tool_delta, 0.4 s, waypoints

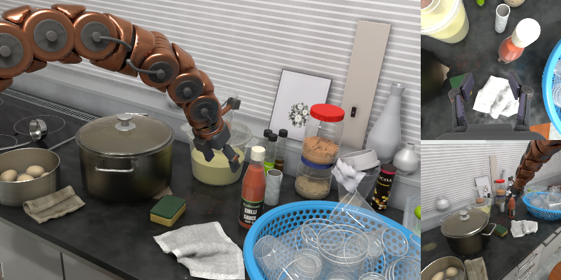R 58 524 937, 29 88 37, 79 0 -62, 67. Camera 725, 2 45 90, 100 -6 0

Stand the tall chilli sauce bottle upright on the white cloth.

R538551473494503511500
